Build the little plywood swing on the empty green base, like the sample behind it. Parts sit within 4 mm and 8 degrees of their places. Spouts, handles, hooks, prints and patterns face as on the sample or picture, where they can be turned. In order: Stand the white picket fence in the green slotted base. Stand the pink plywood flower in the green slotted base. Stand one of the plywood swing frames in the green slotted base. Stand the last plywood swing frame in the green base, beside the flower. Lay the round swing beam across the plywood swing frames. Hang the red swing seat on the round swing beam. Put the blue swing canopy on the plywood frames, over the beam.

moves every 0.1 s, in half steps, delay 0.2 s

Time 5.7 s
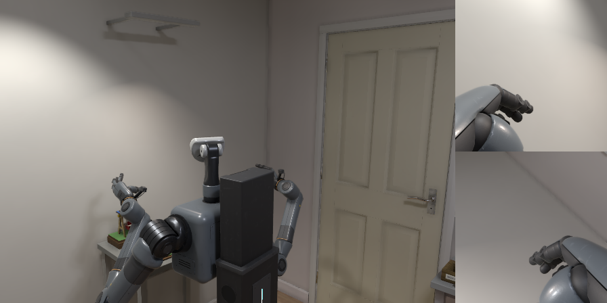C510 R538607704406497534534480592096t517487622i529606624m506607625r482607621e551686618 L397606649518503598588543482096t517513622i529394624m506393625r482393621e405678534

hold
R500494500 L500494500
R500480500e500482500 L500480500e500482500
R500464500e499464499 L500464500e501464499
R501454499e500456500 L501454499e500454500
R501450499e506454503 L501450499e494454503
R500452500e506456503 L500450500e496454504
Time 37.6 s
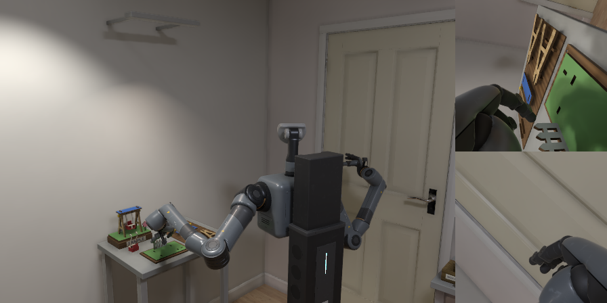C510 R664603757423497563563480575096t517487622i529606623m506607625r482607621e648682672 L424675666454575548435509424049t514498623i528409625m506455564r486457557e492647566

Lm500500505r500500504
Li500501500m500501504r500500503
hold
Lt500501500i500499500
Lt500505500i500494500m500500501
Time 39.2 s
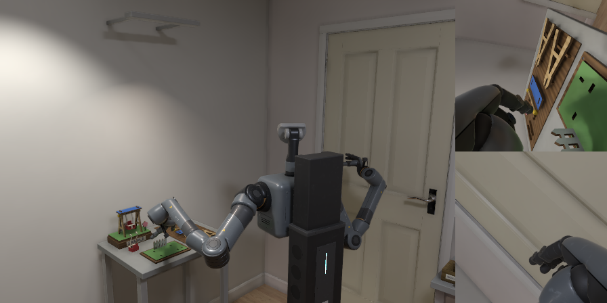C510 R665603757423497563563480575096t517487622i529606623m506607625r482607621e648682672 L426670669454576545440510421069t517512622i529396624m506456575r487460567e490646566

L508506561500468483500t500490499i499511494
L506506562500470483500t500490493i499512489
L506506562500468483500t500488488i499512485
L505506564500468483500t500488485i499511489
L506506562501468484500t500489489i499509494
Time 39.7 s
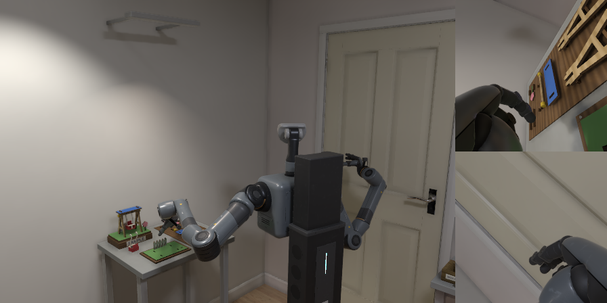C510 R665603757423497563563480575096t517487622i529606623m506607625r482607621e648682672 L427672685456584531467517407041t517494621i527417617m506456575r487460567e479641571

L505506561501468484500t500491495i500503499
L505506561500468483500t500497498i500503500
L503506562500468483500i500501500e477546570
L505506564501468484500t501498499i500504499m500500499r500500499
L505506561501470484500t500499500i500501500m500500501r500500501
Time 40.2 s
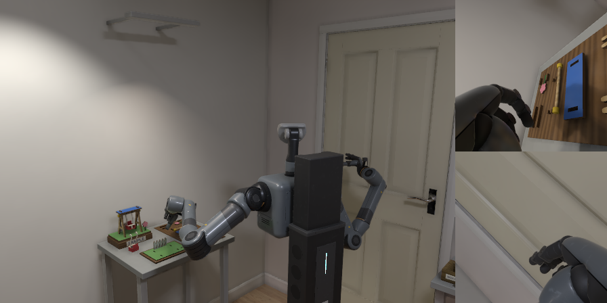C510 R665603757423497563563480575096t517487622i529606624m506607625r482607621e648682672 L428674700461590519496519402023t517481608i526427609m506456575r487460567e472648583

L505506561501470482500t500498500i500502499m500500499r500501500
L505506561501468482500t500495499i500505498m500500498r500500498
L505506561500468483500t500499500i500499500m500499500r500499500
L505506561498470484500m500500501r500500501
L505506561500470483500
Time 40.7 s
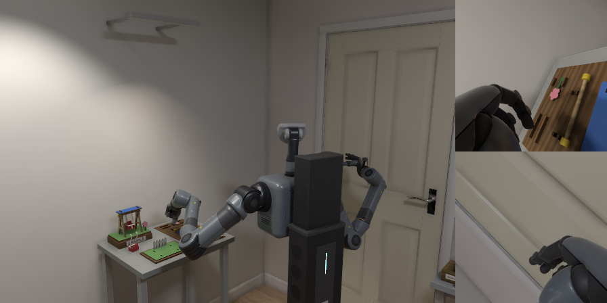C510 R665603757423497563563480575096t517487622i529606623m506607625r482607621e648682672 L430676718473596508531517406017t517478607i526432607m506456573r487460565e466659609

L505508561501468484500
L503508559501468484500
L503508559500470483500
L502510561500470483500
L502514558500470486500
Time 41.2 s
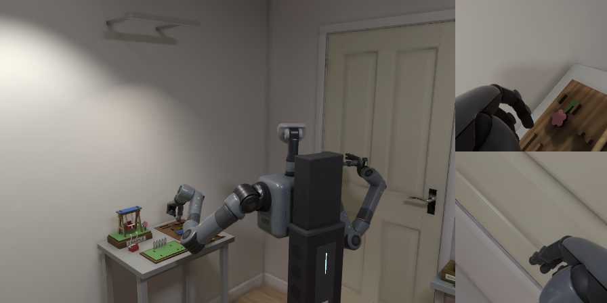C510 R665603757423497563563480575096t517487622i529606623m506607625r482607621e648682672 L431678733486599503557510418019t517479607i526428609m506456575r487460567e466662627

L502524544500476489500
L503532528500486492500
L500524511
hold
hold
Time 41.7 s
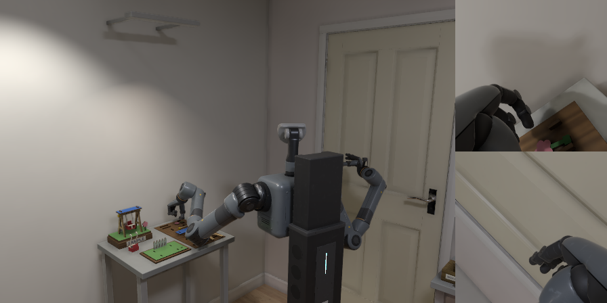C510 R665603757423497563563480575096t517487622i529606623m506607625r482607621e648682672 L432683746499600500575501434019t517479607i526428609m506456575r487460567e470662645

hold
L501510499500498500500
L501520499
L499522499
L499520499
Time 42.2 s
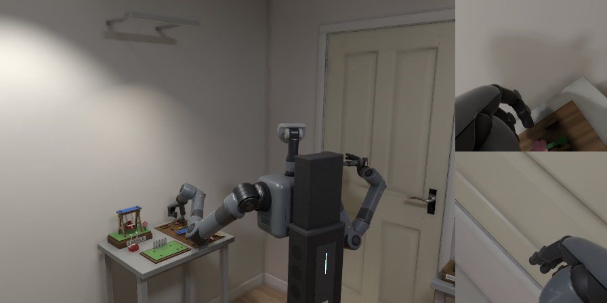C510 R665603757423497563563480575096t517487622i529606624m506607625r482607621e648682672 L432686746499600500576501435019t517479607i526428609m506456575r487460567e470663644

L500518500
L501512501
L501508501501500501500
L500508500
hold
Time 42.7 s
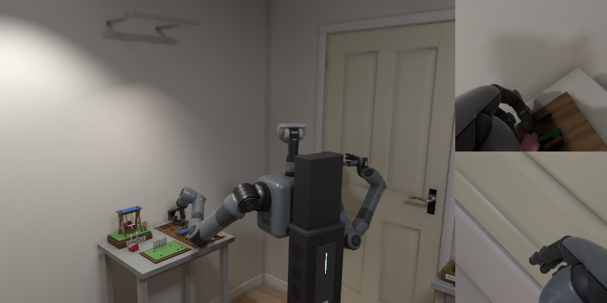C510 R665603757423497563563480575096t517487622i529606623m506607625r482607621e648682672 L432690746499600500576501435020t517479607i526428609m506456575r487460567e471664644

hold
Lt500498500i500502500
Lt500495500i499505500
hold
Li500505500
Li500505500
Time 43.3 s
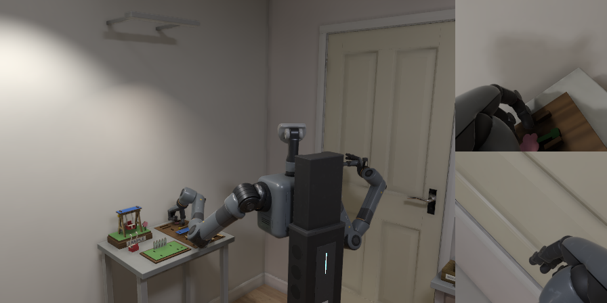C510 R665603757423497563563480575096t517487622i529606623m506607625r482607621e648682672 L432690746499600501576501435018t517478607i526430609m506456575r487460567e471664644

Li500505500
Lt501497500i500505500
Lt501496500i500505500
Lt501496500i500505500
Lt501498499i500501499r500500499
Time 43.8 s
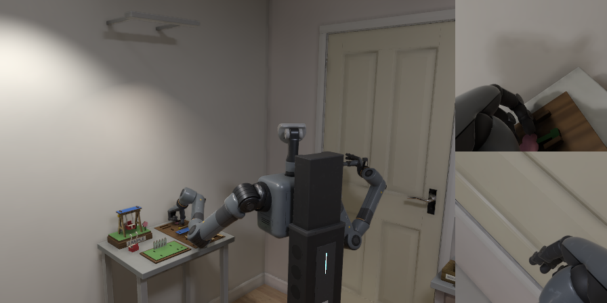C510 R665603757423497563563480575096t517487622i529606624m506607625r482607621e648682672 L432691746499600501576501435010t516474608i525438609m506456575r487460567e471664644

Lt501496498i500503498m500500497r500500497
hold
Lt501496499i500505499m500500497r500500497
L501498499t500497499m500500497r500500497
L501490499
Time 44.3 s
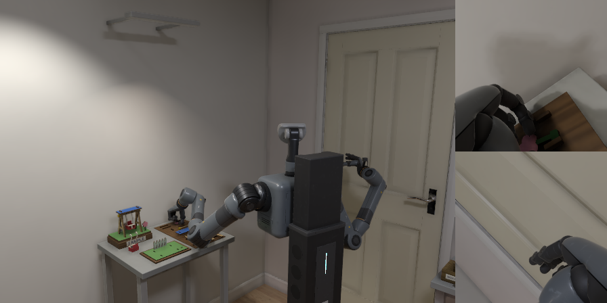C510 R665603757423497563563480575096t517487622i529606623m506607625r482607621e648682672 L432691746498600501576502435008t517472607i525438609m506456572r487460565e471664644

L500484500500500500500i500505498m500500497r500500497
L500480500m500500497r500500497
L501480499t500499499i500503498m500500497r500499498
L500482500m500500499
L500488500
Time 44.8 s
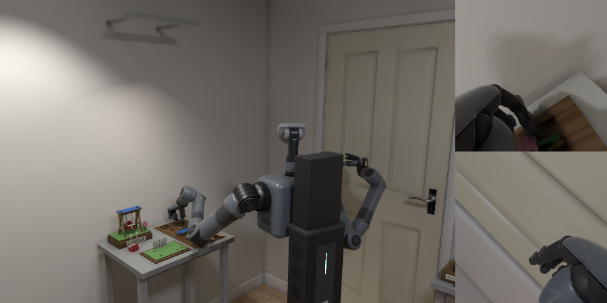C510 R665603757423497563563480575096t517487622i529606623m506607625r482607621e648682672 L432687746498600501576502435007t517472608i525439610m506456568r487460560e471663644

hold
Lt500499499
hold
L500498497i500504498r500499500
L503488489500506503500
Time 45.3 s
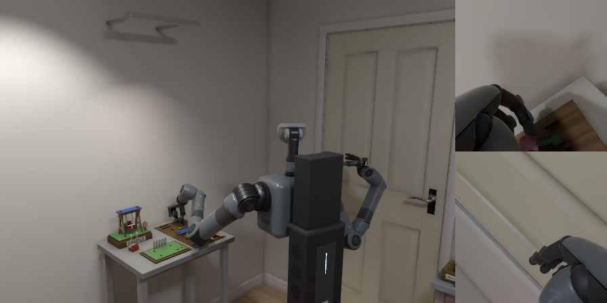C510 R665603757423497563563480575096t517487622i529606623m506607625r482607621e648682672 L432685746498600501576502435008t517472608i525439609m506456568r487459560e470663645

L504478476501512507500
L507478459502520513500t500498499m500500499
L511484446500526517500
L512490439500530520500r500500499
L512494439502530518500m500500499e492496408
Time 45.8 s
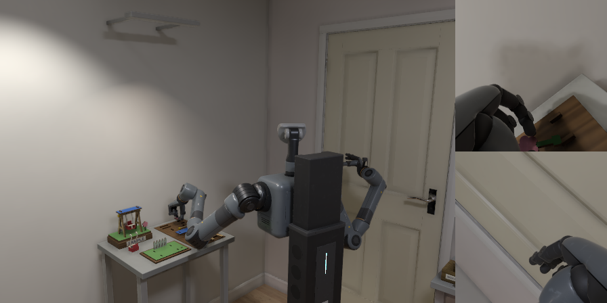C510 R665603757423497563563480575096t517487622i529606624m506607625r482607621e648682672 L433682741493600502570506428008t517472608i525439609m506456567r487458560e469664638

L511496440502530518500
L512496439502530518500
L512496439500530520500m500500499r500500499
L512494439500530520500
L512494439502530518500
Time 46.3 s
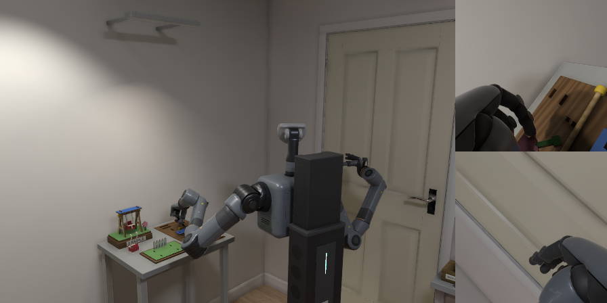C510 R664603757423497563562480575096t517487622i529606623m506607625r482607621e648682672 L436680723474596508541519411007t517472608i525439609m506456566r487458559e469662609

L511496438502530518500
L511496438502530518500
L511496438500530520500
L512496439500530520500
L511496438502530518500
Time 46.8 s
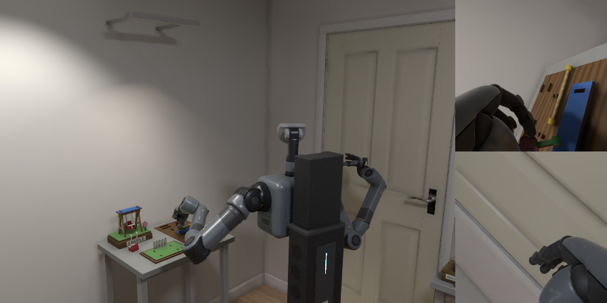C510 R665603757423497563562480575096t517487622i529606623m506607625r482607621e648682672 L439678706461590519510525404007t517472608i525439609m506456565r487458558e474652584

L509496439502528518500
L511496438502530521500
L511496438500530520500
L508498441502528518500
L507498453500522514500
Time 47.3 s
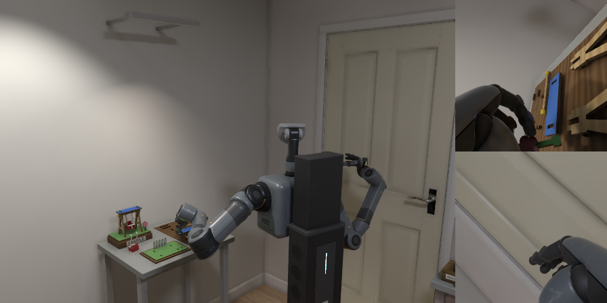C510 R665603757423497563563480575096t517487622i529606623m506607625r482607621e648682672 L442676692452582532481526405007t517472608i525439609m506456565r487458558e481638568

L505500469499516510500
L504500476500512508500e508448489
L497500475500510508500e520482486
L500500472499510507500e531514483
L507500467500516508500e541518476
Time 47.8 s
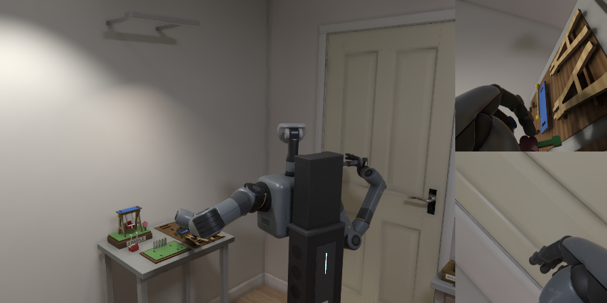C510 R664603757423497563563480575096t517487622i529606624m506607625r482607621e648682672 L443675680449575542459522412007t517472608i525439609m506456565r487458558e487616559

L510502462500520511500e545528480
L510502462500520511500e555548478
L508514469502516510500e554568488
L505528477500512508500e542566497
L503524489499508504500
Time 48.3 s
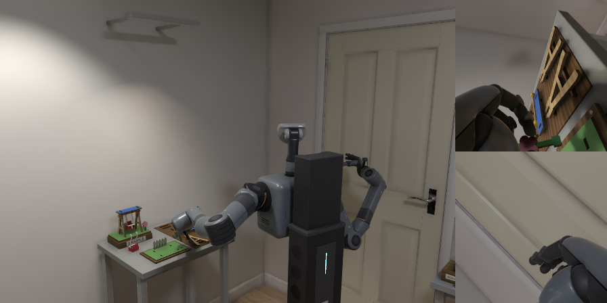C510 R665603757423497563563480575096t517487622i529606623m506607625r482607621e648682672 L445675671449570551444518419007t517472608i525439609m506456565r487458558e500627554

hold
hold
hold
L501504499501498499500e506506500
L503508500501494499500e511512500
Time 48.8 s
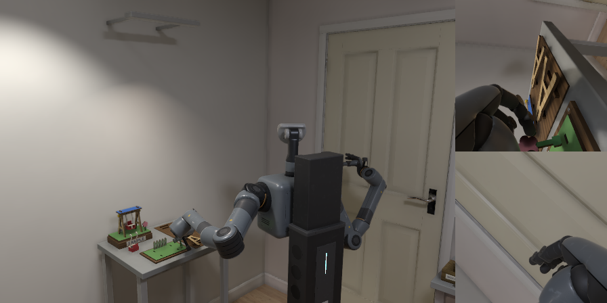C510 R665603757423497563563480575096t517487622i529606623m506607625r482607621e649682672 L446679669449568553440516422007t517472608i525439609m506456565r487458558e503632554

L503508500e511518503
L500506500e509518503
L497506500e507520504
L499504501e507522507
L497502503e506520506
